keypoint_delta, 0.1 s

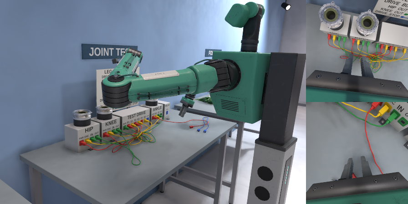R 214 447 1597, -36 93 -11, -30 0 95, 22. L -157 242 1230, -31 93 22, 58 0 81, 22. Camera 537, 1 22 97, 100 -4 0

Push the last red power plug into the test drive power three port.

R543509509527501481504502469 L501500501
